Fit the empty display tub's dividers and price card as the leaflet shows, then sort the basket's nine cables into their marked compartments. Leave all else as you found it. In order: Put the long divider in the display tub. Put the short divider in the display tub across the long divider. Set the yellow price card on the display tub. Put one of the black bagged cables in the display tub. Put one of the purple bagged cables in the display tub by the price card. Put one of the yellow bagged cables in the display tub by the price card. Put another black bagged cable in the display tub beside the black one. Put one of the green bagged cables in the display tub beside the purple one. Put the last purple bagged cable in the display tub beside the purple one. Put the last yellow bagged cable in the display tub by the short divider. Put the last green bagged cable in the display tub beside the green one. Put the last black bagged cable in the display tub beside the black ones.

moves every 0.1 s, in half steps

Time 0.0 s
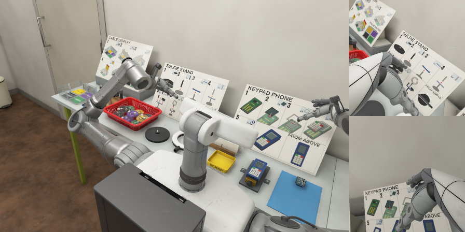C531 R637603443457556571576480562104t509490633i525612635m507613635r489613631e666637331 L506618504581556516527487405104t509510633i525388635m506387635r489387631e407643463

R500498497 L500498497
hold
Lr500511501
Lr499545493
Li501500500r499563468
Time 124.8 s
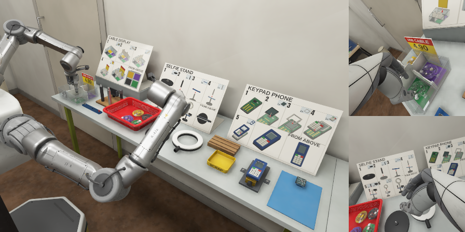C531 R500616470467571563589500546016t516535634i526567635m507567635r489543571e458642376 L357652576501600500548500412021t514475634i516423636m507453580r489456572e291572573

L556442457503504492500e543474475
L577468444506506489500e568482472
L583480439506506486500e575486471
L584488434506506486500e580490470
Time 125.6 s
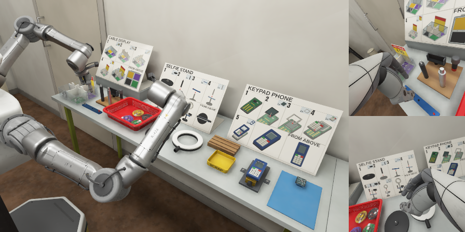C531 R501616470467571563589500546016t516535634i526567635m507567635r489543571e458641376 L390642553518598507541499409022t514476634i516423636m507453580r489456572e318566560

L581502437506506486500
L584506437507506485500
L584510437506506483500
L581518437506506483500
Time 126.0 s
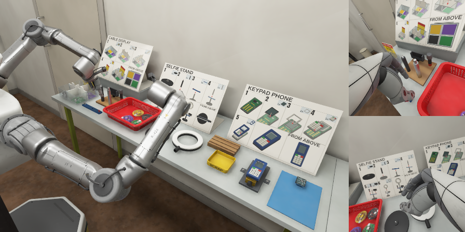C531 R501616470467571563589500546016t516535634i526567635m507567635r489543571e458641376 L408644540528596511537499407022t514476634i516423636m507453580r489456572e334567550

L578524440504506484500
L577532441506506486500
L577536444506506486500
L564534451506506486500
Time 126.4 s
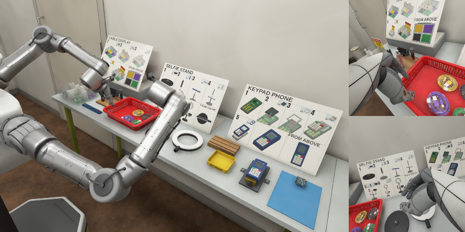C531 R501616470467571563589500546016t516535634i526567635m507567635r489543571e458641376 L426650528536592513534500406022t514476634i516423636m507453580r489456572e348573539

L550526462503504489500
L526514480501502493500
L507502493501502496500
L497498500
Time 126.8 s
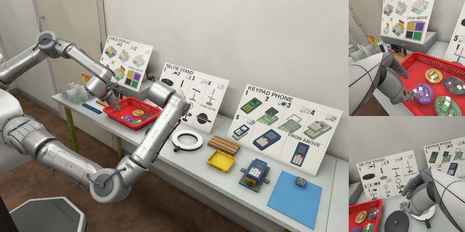C531 R501616470467571563589500546016t516535634i526567635m507567635r489543571e458641376 L433654523541590514532500405022t514476634i516423636m507453580r489456572e354577533

hold
L500500500
L514516503500504497500
L531534506501508493500
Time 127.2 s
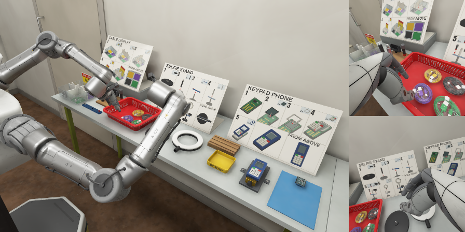C531 R500616470467571563589500546016t516535634i526567635m507567635r489543571e458641376 L433654523542590514532500405022t514476634i516423636m507453580r489456572e355578533

L545556509502512490500
L548568509502512490500
L534564506503508492500
L513552502
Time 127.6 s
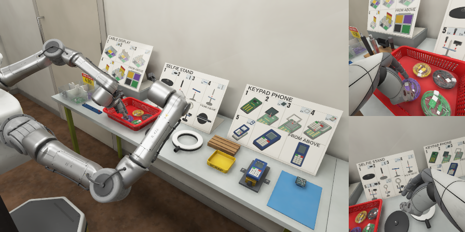C531 R501617470467571563589500546016t516535634i526567635m507567635r489543571e458641376 L444668525548587512524500403022t514476634i516423636m507453580r489456572e360587533

L499530499e511528503
hold
hold
hold
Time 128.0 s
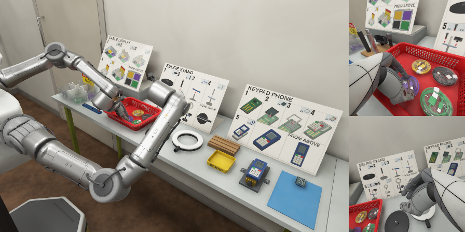C531 R500616470467571563589500546016t516535634i526567635m507567635r489543571e458641376 L444671525549586512524500403021t514475634i516424636m507453580r489456572e361589533

Lt500499501i500501500
Lt501496501i500505500
Lt501495500
Lt501494500i500505500
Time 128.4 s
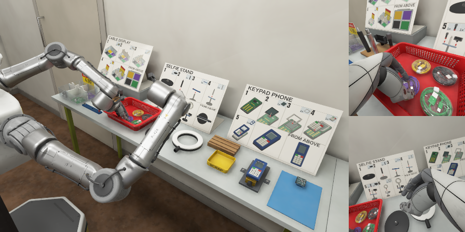C531 R500616470467571563589500546016t516535634i526567635m507567635r489543571e458641376 L444671524549586512524500403017t515473635i517427636m507453580r489456572e361589533

Lt501494500i500506500
Li500506500
Lt501493500i500507500
Lt501493499i500508499
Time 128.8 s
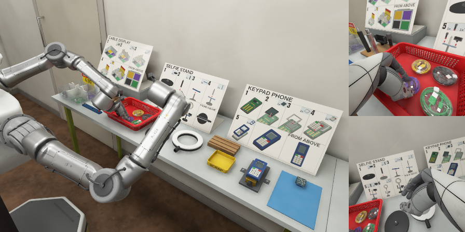C531 R500616470467571563589500546016t516535634i526567635m507567635r489543571e458641376 L444671524549586512524500403011t515469635i516432636m507453580r489456572e361589533

Lt501492499i501508499
Lt501492499i501508499
Li501507500
Lt500498499i501507499
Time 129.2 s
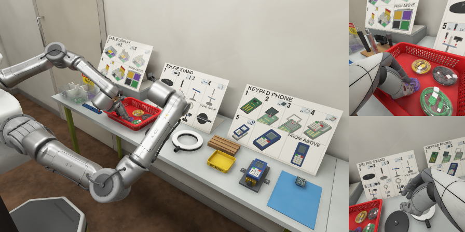C531 R500616470467571563589500546016t516535634i526567635m507567635r489543571e458641376 L444671524549586512524500403003t516464635i517438637m507453580r489456572e361589533

Li501509498
Li501508498
hold
Lt500499500i501505499
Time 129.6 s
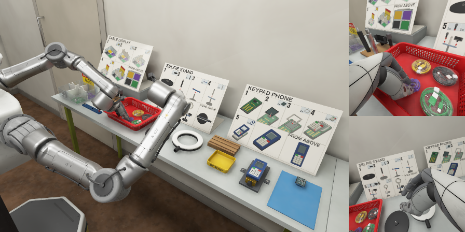C531 R501616470467571563589500546016t516535634i526567635m507567635r489543571e458641376 L444671525549586512524500403001t516465634i518443636m507453580r489456572e361590533

Li501505499
Li500504499
Lt501492498i501507498m500500499r500500499
Lt501485496i502513495m500500496r500500497
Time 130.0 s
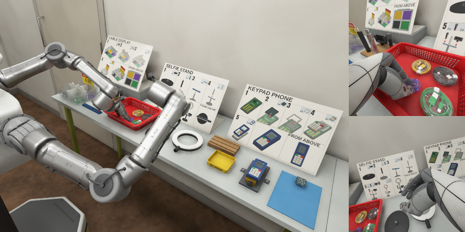C531 R500616470467571563589500546016t516535634i526567635m507567635r489543571e458641376 L444671525549586512524500403000t516465635i518445636m507453580r489456572e361590533

Lt502480494i503518493
Lt502481494m500500497r500500497
L499496501t502481494m500500497r500500497
L499480501t502482494i501519492m500500497r500500497
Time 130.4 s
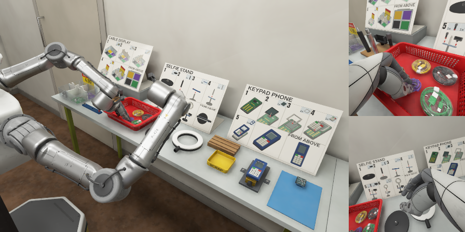C531 R500616470467571563589500546016t516535634i526567635m507567635r489543571e458641376 L444671524549586512524500403000t516462634i521445636m507452575r489456567e361589533

L496460501t502482494m500500497r500500497
L482436498t502482494m500500497r500499497
L465422498t502480494i502519492m500500497r500499497
L451430498t502480494m500500497r500499497
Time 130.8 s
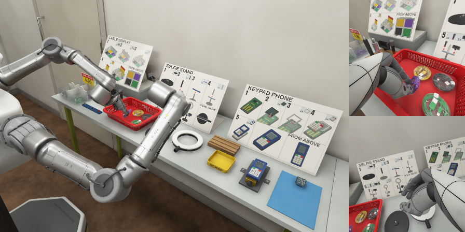C531 R501616470467571563589500546016t516535634i526567635m507567635r489543571e458641376 L441660525549586512524500403000t516463635i519446635m507452571r489455563e357582535

L445450498t502479493m500500497
L462474498t502479493i502520491m500499498r500499498
Lt502479493m500499498
L496500499t502479493r500499499
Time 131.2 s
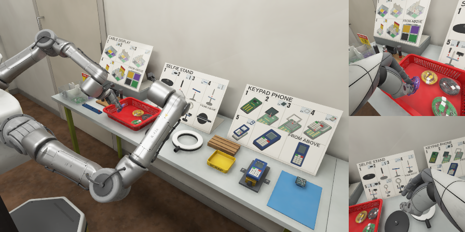C531 R500616470467571563589500546016t516535634i526567635m507567635r489543571e458641376 L434653524549586512524500403000t516463635i520446635m507452568r489454561e351576537

Lt502479493
Lt502479493
Lt502479493
L497498500t502479493
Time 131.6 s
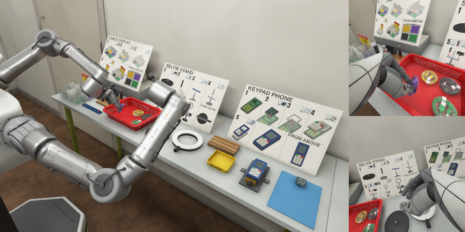C531 R500616470467571563589500546016t516535634i526567635m507567635r489543571e458641376 L434654524549586512524500403000t516463635i520447635m507451567r489454560e351576537

Lt502479493
Lt502479493
L482490507500500503500t502479493
L457478522499500504500t502479493
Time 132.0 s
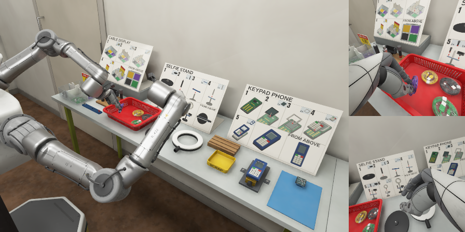C531 R501617470467571563589500546016t516535634i526567635m507567635r489543571e458641376 L433653525548587512524500403000t516463635i520447635m507451567r489454560e351575538

L432466536497500508500t502479493
L413460546497500511500t502479493
L405458554497500514500t502479493
L400464558497500514500t502479493
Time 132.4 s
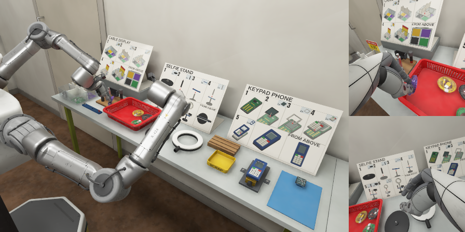C531 R500616470467571563589500546016t516535634i526567635m507567635r489543571e458641376 L417646534542590510523500403000t516463635i520447635m507451567r489454560e337569548

L402474563497500514500t502479493
L403482567496500516500t502479493
L403490570496500516500t502479493e410492548
L404494571497500517500t502479493
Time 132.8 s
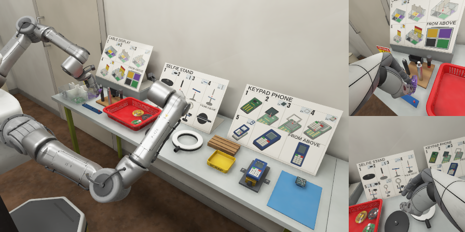C531 R501616470467571563589500546016t516535634i526567635m507567635r489543571e458642376 L397643547534594507523499403000t516463635i520447635m507451567r489454560e317565559

L404496571498498516500t502479493
L406498575497498514500t502479493
L413500582497500514500t502479493
L424502591497500514500t502479493e418516530
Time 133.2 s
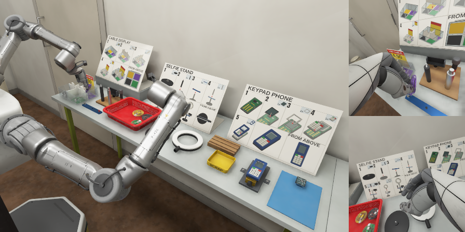C531 R500616470467570563589500546016t516535634i526567635m507567635r489543571e458642376 L378642563525597505523500403000t516463635i520447635m507451567r489454560e297567568

L444504600497500514500t502479493e435518525
L465506607498498513500t502479493
L480522606498498510500t502479493
L489546595499500507500t502479493
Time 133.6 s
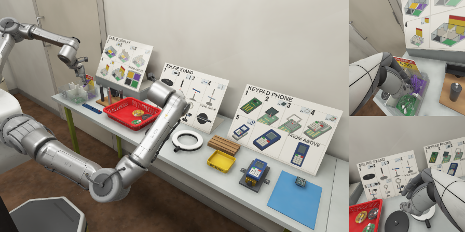C531 R500616470467571563589500546016t516535634i526567635m507567635r489543571e458642376 L370645584516599503523499403000t516463635i520447635m507451567r489454560e286572573

L494566565501500504500t502479493
L495578530501500501500t502479493
L497574506t502479493
L497556497t502479493
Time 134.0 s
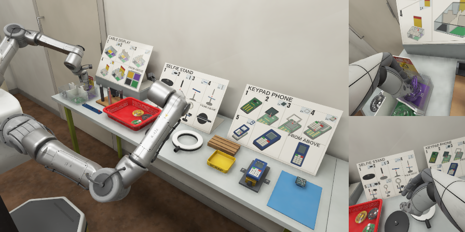C531 R501616470467571563589500546016t516535634i526567635m507567635r489543571e458642376 L369660593513599502523499403000t516463635i520447635m507451567r489454560e287580578

L499532496t502478493
Lt502479493
Lt502479493
L497498500t502479493
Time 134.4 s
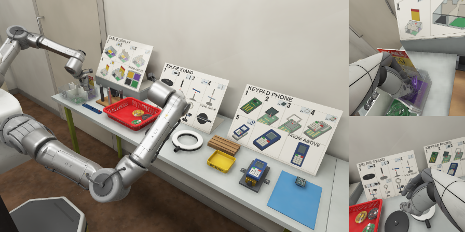C531 R501616470467571563589500546016t516535634i526567635m507567635r489543571e458642376 L369664592513599503523500403000t516463635i520447635m507451567r489454560e289581579

Lt502478493
L497498500t502481494i501516493m500500501r500500501
L497496500t501491497i499503498m500501505r500502505
Lt500501499i497488501m500501506r500500507
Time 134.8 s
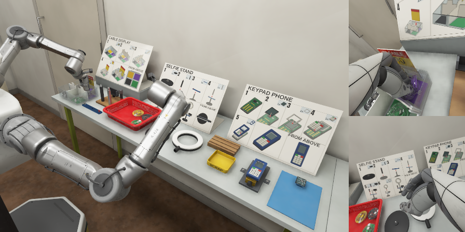C531 R501616470467571563589500546016t516535634i526567635m507567635r489543571e458642376 L369664592513599503523500403000t516463635i519447635m507452568r489454561e289581579

L497496500t499505499i498484500m500502509r500502509
Lt499508500i498485500m500501508r500501506
Lt499505500i499492500m500501504
Li500498500m499500502
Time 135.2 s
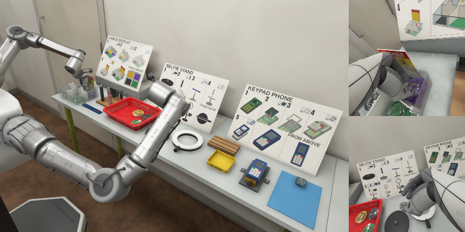C531 R501616470467571563589500546016t516535634i526567635m507567635r489543571e458642376 L369664593514599503523500403011t515469634i516430635m507454579r489456571e289581579

Lm499499501
hold
L499482499t499503500i499497500e501488493
L497452500t499507500i499493500
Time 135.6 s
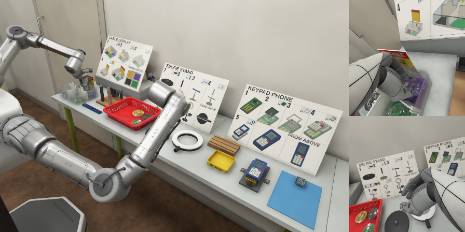C531 R501616470467571563589500546016t516535634i526567635m507567635r489543571e458642376 L369663593514599503523500403012t515469634i517429635m506453580r489456571e289580578

L497426489
L499412470500500497500i500496500
L502424442501500493500
L504450412502502490500
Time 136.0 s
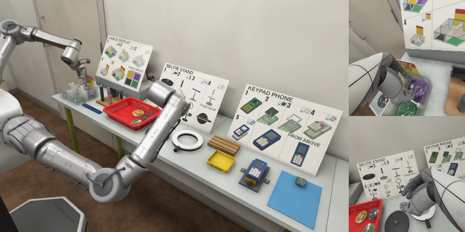C531 R500616470467571563589500546016t516535634i526567635m507567635r489543571e458642376 L369647587516599504523500403021t514475634i516423635m506453580r489456571e285573574

L514474394503502489500
L530484390502502487500e550470474
L551490397502504484500e570472471
L566494407503504483500e582482470
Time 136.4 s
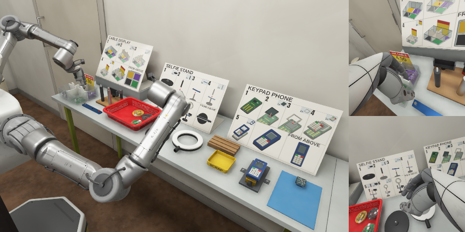C531 R501616470467571563589500546016t516535634i526567635m507567635r489543571e458642376 L376643565526597505521500402021t514475634i517423635m506453580r489456571e294567569

L579498417503504483500e591490470
L584500426502504482500e594496467
L587498429502504482500e592498463
L587500432503502480500
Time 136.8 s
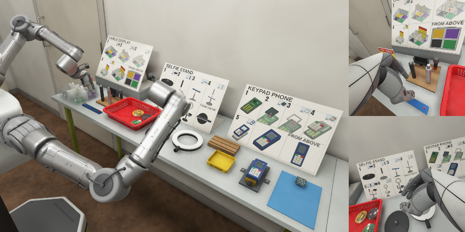C531 R501616470467571563589500546016t516535634i526567635m507567635r489543571e458641376 L394642549537593507519500402021t514475634i517423635m506453580r489456571e312565562

L593506440503504480500
L600512453503504480500
L605520473503504483500
L608526490503502483500
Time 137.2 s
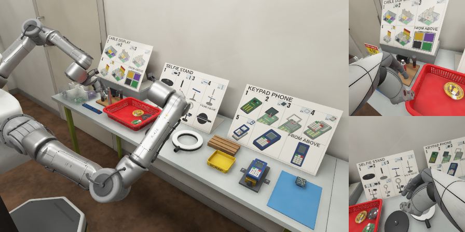C531 R501616470467571563589500546016t516535634i526567635m507567635r489543571e458641376 L416645539548587508517500401021t514475634i517423635m506453580r489456571e330569554

L606532503502504484500
L607534510502504484500
L596530512503502486500
L579526512504502487500
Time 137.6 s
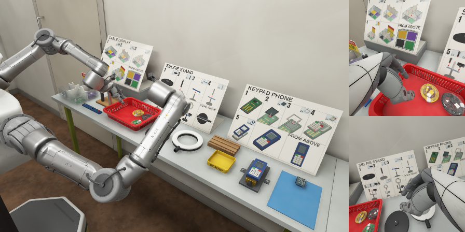C531 R501616470467571563589500546016t516535634i526567635m507567635r489543571e458641376 L438652540556583508516499401021t514476634i517423635m506453580r489456571e345579549

L552516508
L523506506501502493500
hold
hold
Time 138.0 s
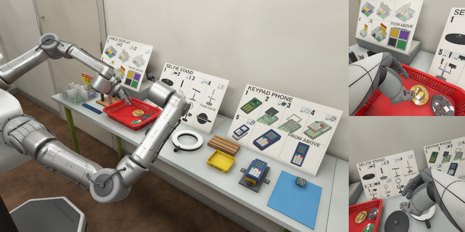C531 R501616470467571563589500546016t516535634i526567635m507567635r489543571e458641376 L446654541559580509515500401021t514475634i517423635m506453580r489456571e348582547

hold
hold
L517518500
L535538499
